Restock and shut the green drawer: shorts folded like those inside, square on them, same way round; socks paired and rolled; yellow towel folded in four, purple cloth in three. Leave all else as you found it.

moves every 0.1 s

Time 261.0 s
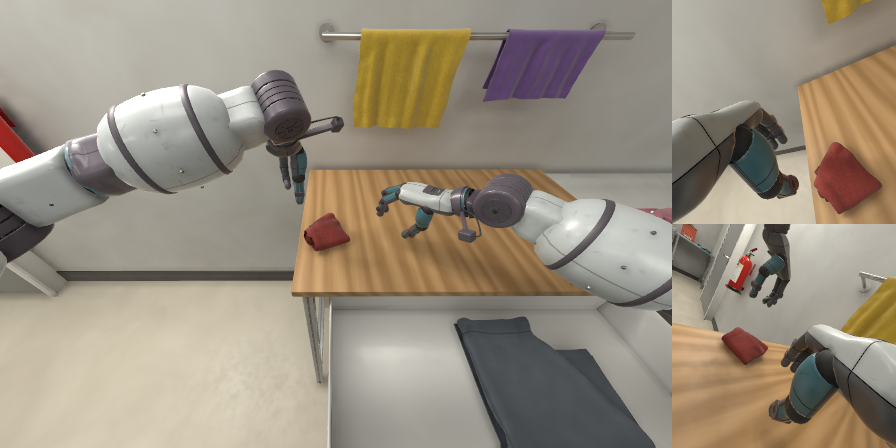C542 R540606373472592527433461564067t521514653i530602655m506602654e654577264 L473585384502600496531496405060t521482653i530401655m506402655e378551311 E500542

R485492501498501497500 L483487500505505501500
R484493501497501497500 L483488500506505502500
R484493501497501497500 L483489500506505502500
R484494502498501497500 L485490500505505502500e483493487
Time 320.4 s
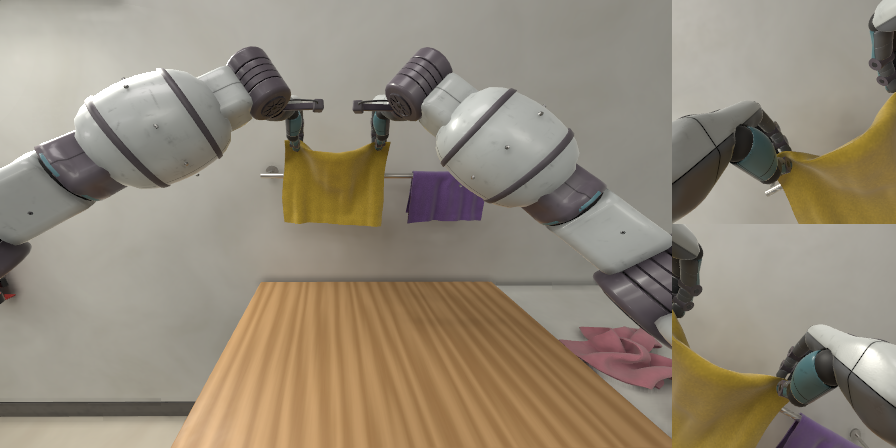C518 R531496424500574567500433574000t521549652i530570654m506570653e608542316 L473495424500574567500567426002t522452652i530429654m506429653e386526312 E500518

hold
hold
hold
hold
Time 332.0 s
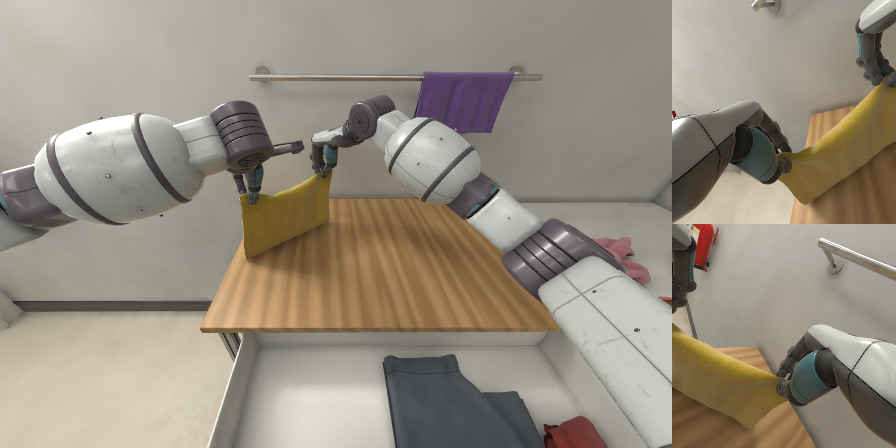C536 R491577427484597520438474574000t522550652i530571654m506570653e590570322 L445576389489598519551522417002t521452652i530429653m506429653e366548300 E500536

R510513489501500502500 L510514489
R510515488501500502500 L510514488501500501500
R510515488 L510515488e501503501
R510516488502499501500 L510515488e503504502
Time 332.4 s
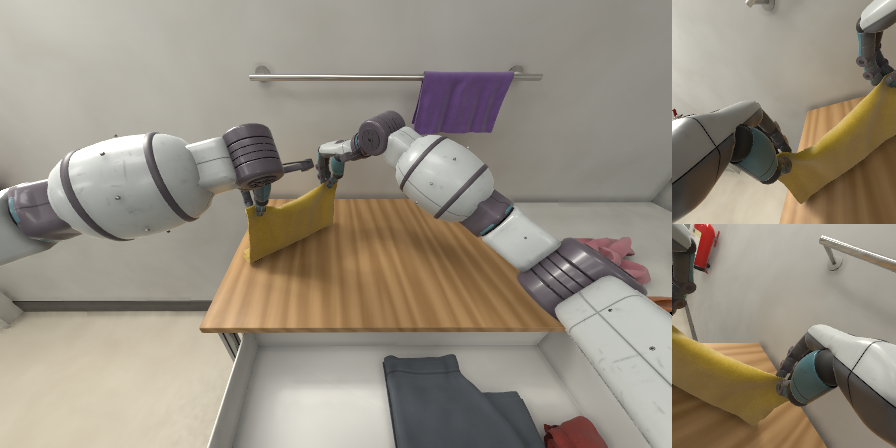C536 R495583422481596522439471574000t522550652i530571654m506570653e597577317 L449582384488597520551523417002t521452652i530429653m506429653e367551301 E500536

R510515488502499502500 L509514488501500501500e504508502
R511516487501500502500 L510515488e503508502
R511515487501500502500 L510516487
R511515487502500501500 L511516487501500501500
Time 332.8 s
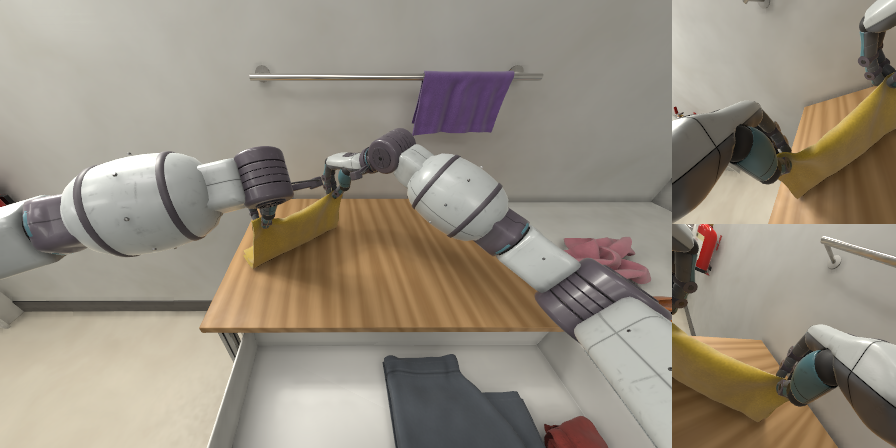C536 R500589417479595525439467573000t522550652i530571654m506570653e604583311 L453588379487597521551525418002t521452652i530429653m506429653e368554301 E500536

R510516487502500501500 L511516487
R511517487501500502500 L511516487501500501500
R511518487501500502500 L511517486
R512517487501500501500 L511517486501501501500e505508502
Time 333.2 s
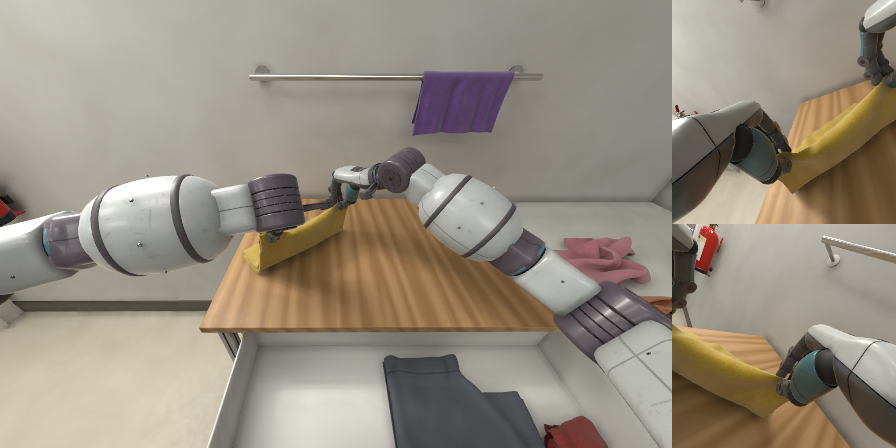C536 R504596411477593527440464572000t522550652i530571654m506570653e611589305 L458595373486596523550527418002t521452652i530429653m506429653e370558303 E500536

R511517486502499501500 L511517487e506507503
R511517486502499502500 L511517486501500501500e505510503
R511518486501500502500 L512518486501500501500e507511504
R512517487501500502500 L512517487e508510504
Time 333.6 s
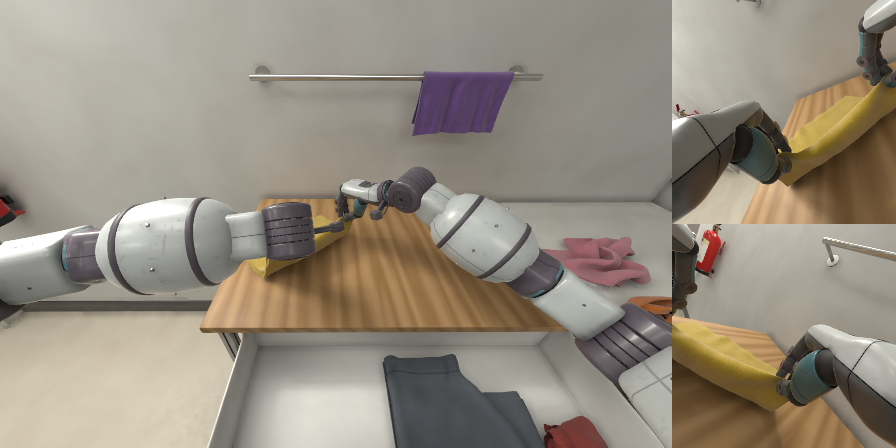C536 R509604405475592530441461571000t522550652i530571654m506570653e618594297 L463603367485596525549529418002t521452652i530429653m506429653e373562304 E500536

R511517487502500502500 L511517487501501501500e507510503
R511517487 L510517487e506511502
R510516487501500501500 L511516487501500501500e508510504
R511516488502500501500 L510515488501500501500
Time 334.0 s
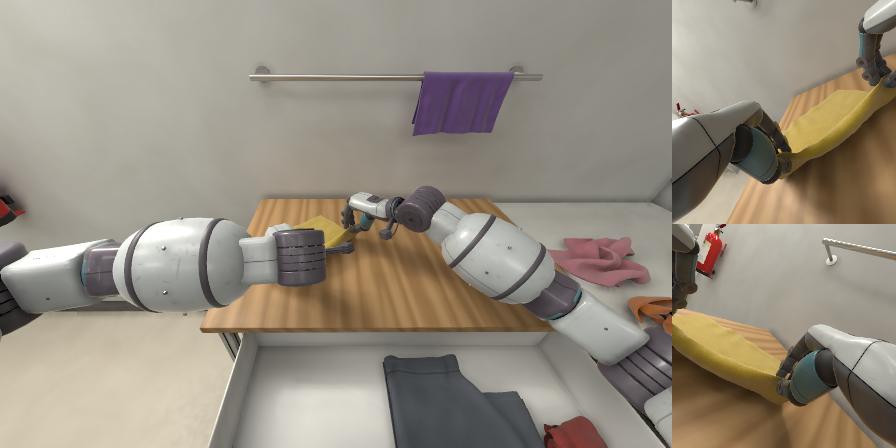C536 R514611400473591532442458570000t522550652i530571654m506570653e623598290 L468610362484595527549531418002t521452652i530429653m506429653e376567305 E500536

R510515488502500502500 L510515488501501501500
R509514489t501510497 L510514489501501500500
R509514489501500502500 L509513490501500500500
R508512490502499502500 L507513490501500501500e508503505
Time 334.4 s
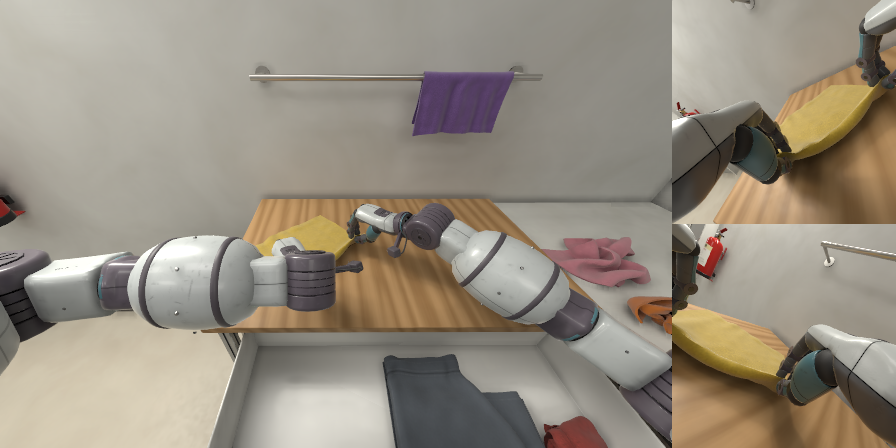C536 R518617395471589534443455569000t522550652i530571654m506570653e628601282 L472616357483594528548533418002t521452652i530429653m506429653e379571306 E500536

R509512491502500501500i499490497e511502486 L507512490501500501500e508492508
R508511491501500501500 L508510491502500501500e509485511
R507510491501500501500m500498499 L508509492e510482512
R506509492501500501500t501511496 L507509492501500501500e510482512
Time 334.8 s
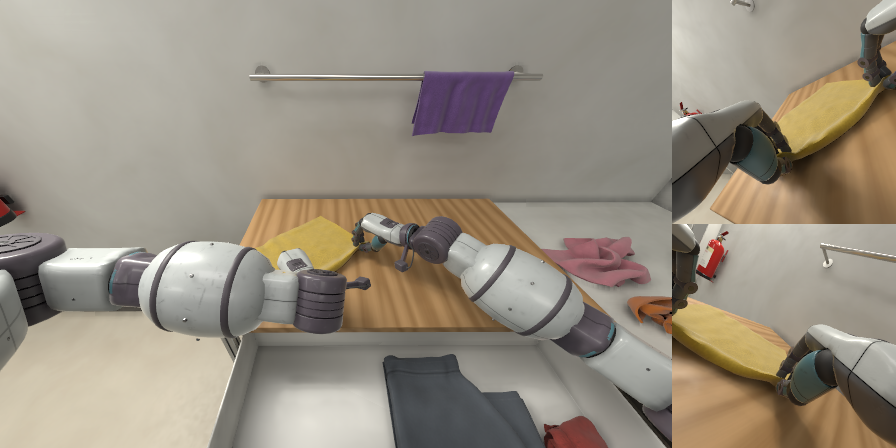C536 R521621392470588536444453568000t522550652i530571655m506570653e632602276 L474620354482593531547536419002t521452652i530429653m506429653e383566310 E500536

R506508493501500501500 L506507493e511482511
R506508494501500501500 L506507493501500501500e511483511
R505507494501500501500 L504506494e512483510
R503504496501500501500 L503504497
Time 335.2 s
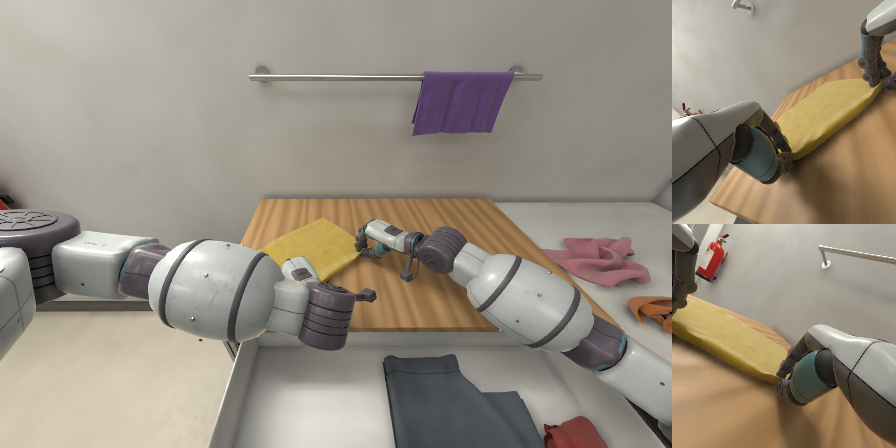C536 R523624389468587538444451567000t522550652i530571655m506570653e634604272 L477623351481593533547538420002t521452652i530429653m506429653e388559315 E500536

hold
hold
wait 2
Li499506498m500502500
Rt501505498i500495498m500502500 Lt501496498i500503499m500499500
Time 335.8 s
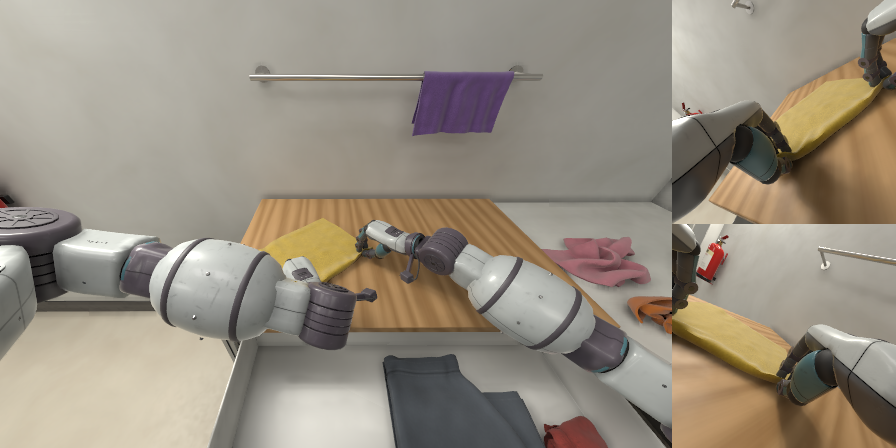C536 R523624389468587538445450567000t522550652i530571655m506570653e635604271 L477623351481593532547537420002t521452652i530429654m506429653e388559315 E500536

Rt500493500i500504499m500507501 Lt500506500i500495500m500494501
Rt500486501i500510500m500511502 Lt500512501i500490501m499490501
Rt500485501i500510500m500509501 Lt500513502i500490501m499491501
Rt500488501
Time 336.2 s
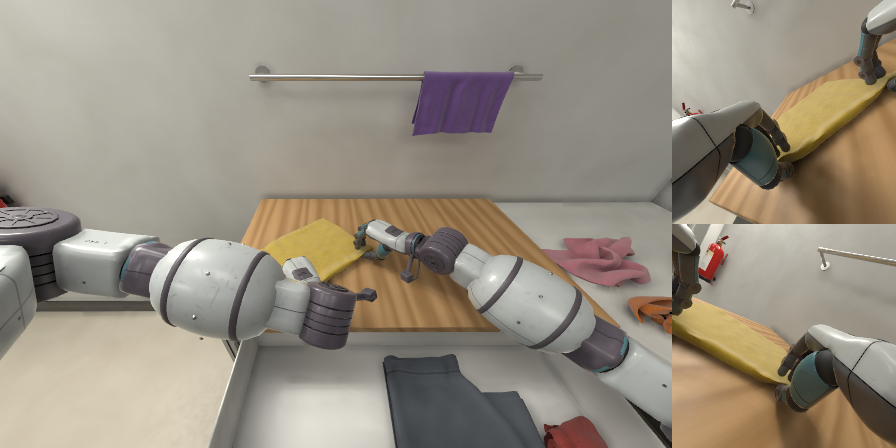C536 R523623389468587538445450567019t521541652i530580654m506580654e635604272 L477623351481593532547537420020t521461652i530420654m505420654e388559315 E500536

Rt500489501 Lt500507501m500498500
Rt500490501 Lt500507501
Rt500490502 Lt500508501
Rt500490502
Rt500490502 Lt500508502
Rt500490502 L500501500
R500502500t500489502 Lt499508502
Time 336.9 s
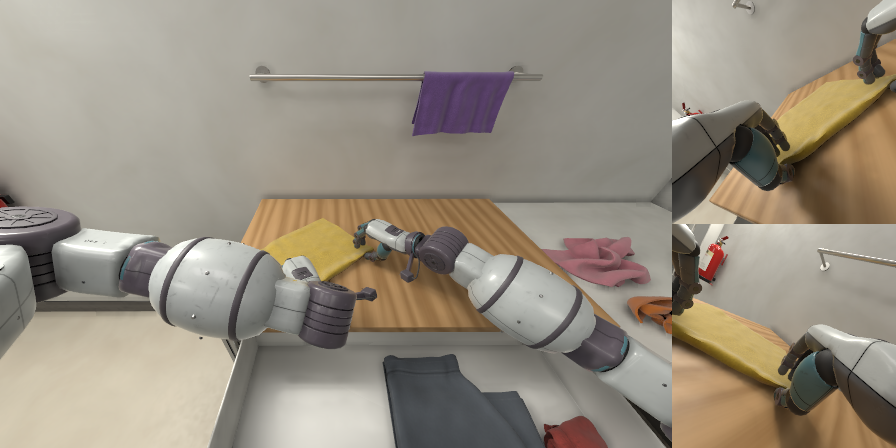C536 R523623389468587538445450567024t522537652i530581655m506581654e635604272 L477622351481593532547537420025t522464653i530418654m506419654e388558315 E500536

L500501500
R501502500t500486502i500503500m500503500 L501500499t499510501i500498500m500498500
R501499499498500498500t500485502i500504500m500504500 L501497499499501500500t499513501i500496500m500496500
R502496498497500497500t500485502 L502494498498502499500i500497500e499492500
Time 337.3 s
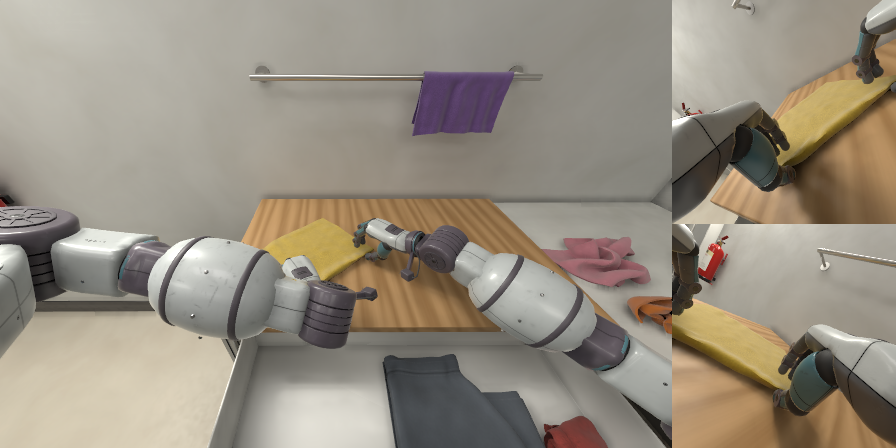C536 R523622389469587538444451567031t522532653i530584655m506583654e635603272 L477622351482593532546537419032t521470654i530417654m506417654e388558315 E500536

R502492497496500497500t499487501 L503490497498502498500t500509500
R503489496496500497500 L503487496498501499500t500499499
R502491497t500502500 L502491497498501499500t501494499
Rt500509499 L501497499t501493499
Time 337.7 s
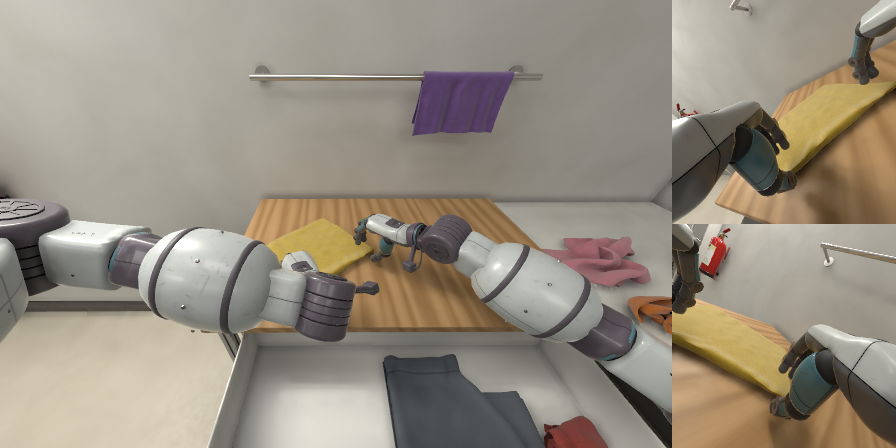C536 R524618387472590534443456569045t521520654i530585655m506585654e636600274 L478617349484594529545533417039t521475653i530415654m506415654e387555315 E500536

Rt500510499 Lt500495500
R500500501t500507499
R501499501 L501499500
R502493499499500499500 L501494499499500500500
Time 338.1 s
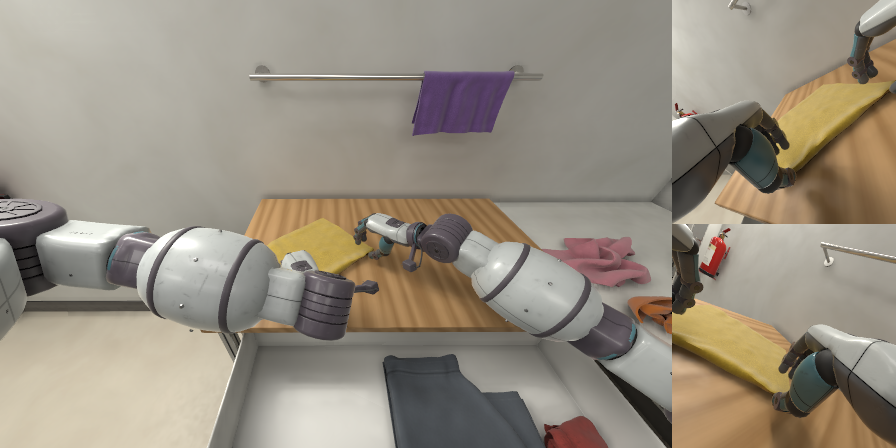C536 R524618388472590533443456569035t521530653i530585655m506585654e636599274 L478617349484594529545533417034t521470653i530415654m506415654e387555315 E500536

R503488498497501498500t500498500i500502500m500503500 L501488499498502499500t500502500i500497500m500498500e497484500
R503485499495506498500t500495500i500506500m500506500 L499485502496507498500t500505500i500494500m500494500e488474495
R503485501494512499500t500493500i500507500m500508500 L497484506495512498500t500507500i500492500m500492500
R503485503493515499500 L493484511495514498500
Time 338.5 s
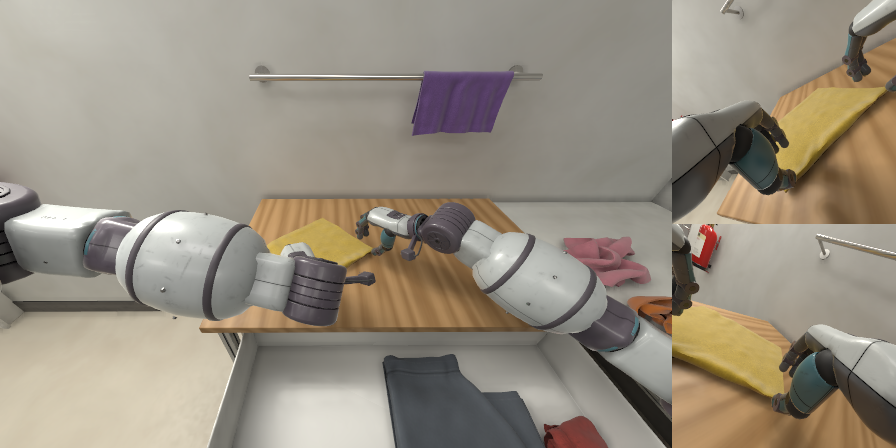C536 R526613387476593530448462577044t521526653i530590655m506590654e635598277 L478612350488596526537528412044t521474653i530410655m506410654e382547313 E500536

R503484504493515499500i500503500 L491483517495515497500
R504483505493515499500 L490482522495516497500
R505484505494516499500e489496516 L489482525495516497500e468482473
R504484505494516499500 L489483528495515497500e473483476
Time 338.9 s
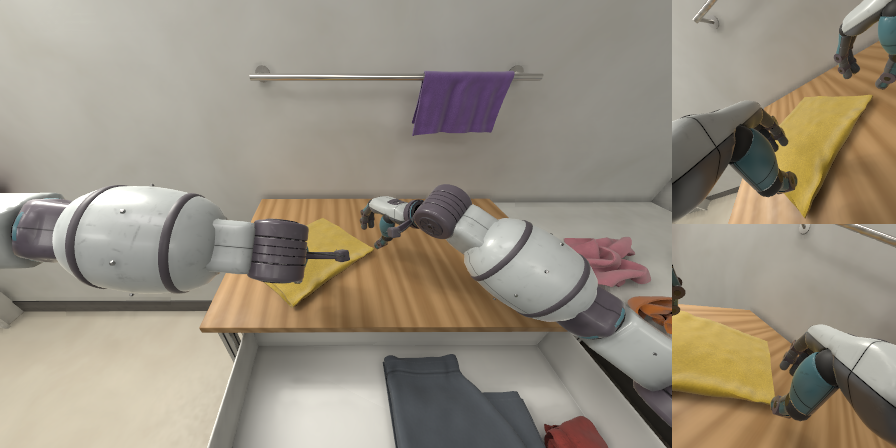C536 R528607388482595525464470588050t521523653i530593655m506593654e631598282 L475605357495598521520522404050t521477653i530407655m506407654e369539303 E500536

R504486505493515499500 L489484531495515496500e476487477
R503487506493515499500 L490486532495515496500
R503489506493516499500 L490489533495515497500
R501492506493516499500 L492491534495515497500
